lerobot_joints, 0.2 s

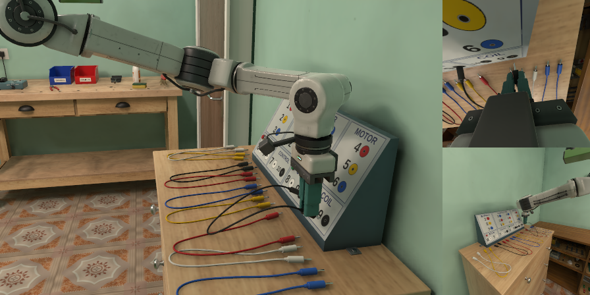R joints -14 70 82 69 -67 -89 -53, 858 -237 87, 4 0 -100, -1 -100 0, 12. Torso joints 592. Base. Camera 544 -863 451, 20 92 -33, 98 -21 1
{"j1.pos": -13.5, "j2.pos": 70.5, "j3.pos": 81.7, "j4.pos": 68.9, "j5.pos": -67.3, "j6.pos": -89.2, "j7.pos": -53.4, "grip.pos": 12, "t1.pos": 592.4, "forward.pos": 0.0, "left.pos": 0.0, "turn_left.pos": 0.0}

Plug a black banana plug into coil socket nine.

{"j1.pos": -13.1, "j2.pos": 70.4, "j3.pos": 81.5, "j4.pos": 67.7, "j5.pos": -67.2, "j6.pos": -88.9, "j7.pos": -52.8, "grip.pos": 0, "t1.pos": 592.4, "forward.pos": 0.3, "left.pos": -0.1, "turn_left.pos": 0.0}
